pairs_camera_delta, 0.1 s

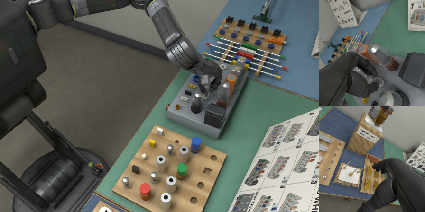R -326 283 495, 1 64 77, 72 53 -45, 96, tips 15 -12 123, 21 106 124, 4 106 125, -13 107 122, -28 104 102. L 165 -58 983, 2 61 79, -89 37 -27, 12, tips 15 -32 124, 23 -57 125, 6 -61 125, -10 -43 56, -22 -42 51. Base. Camera 807, -1 -64 -77

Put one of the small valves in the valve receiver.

R: position x=+0 y=+0 z=+0 rotation rx=-0.1 ry=-0.1 rz=+0.1 | L: position x=-1 y=+4 z=+6 rotation rx=+0.1 ry=-0.2 rz=+0.2 grip=-12 thumb thumb_x=+2 thumb_y=-21 thumb_z=-7 index index_x=-2 index_y=+9 index_z=-3 middle middle_x=-1 middle_y=+12 middle_z=-5 ring ring_x=+0 ring_y=+0 ring_z=-1 little little_x=+0 little_y=+0 little_z=+0
